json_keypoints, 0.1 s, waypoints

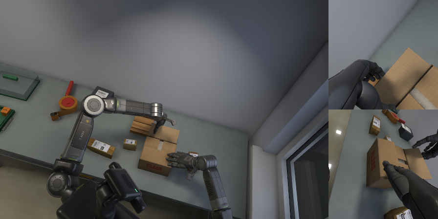R 499 -89 123, -1 -8 -100, 13 99 -8, 29, tips 56 103 75, 26 141 101, 1 153 102, -16 142 101, -39 121 87. L 611 148 168, -17 -2 -98, -98 -12 18, 68, tips 15 -5 124, 21 -88 125, 4 -88 125, -12 -89 122, -27 -91 109. Base. Camera -179 -203 1387, 58 25 -77, 57 -81 16
{"right": {"points": [499.7, -79.2, 242.1, 495.5, -112.6, 124.4, 502.0, -64.6, 120.6], "thumb": [55.7, 103.5, 74.5], "index": [26.2, 140.6, 100.7], "middle": [0.7, 153.5, 101.8], "ring": [-16.3, 142.3, 100.8], "little": [-39.5, 121.4, 87.3]}, "left": {"points": [631.9, 150.2, 286.0, 567.7, 142.2, 175.7, 654.1, 152.9, 160.1], "thumb": [14.6, -4.7, 124.4], "index": [20.6, -88.0, 125.3], "middle": [3.8, -88.4, 125.0], "ring": [-12.3, -89.2, 121.5], "little": [-27.4, -91.1, 108.6]}, "base": [0.0, 0.0, 0.000]}

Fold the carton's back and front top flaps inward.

{"right": {"points": [500.0, -78.9, 240.5, 495.4, -112.9, 123.1, 502.0, -66.4, 118.8], "thumb": [56.5, 103.9, 74.4], "index": [26.4, 141.5, 98.8], "middle": [3.1, 150.2, 105.4], "ring": [-18.2, 142.4, 100.7], "little": [-39.8, 123.2, 84.8]}, "left": {"points": [606.3, 140.2, 293.2, 542.8, 134.9, 182.2, 630.0, 141.5, 167.5], "thumb": [14.4, -4.5, 124.4], "index": [20.6, -87.5, 125.3], "middle": [4.0, -88.9, 125.7], "ring": [-12.3, -89.3, 121.5], "little": [-27.3, -91.2, 108.8]}, "base": [-0.1, 0.0, 0.000]}
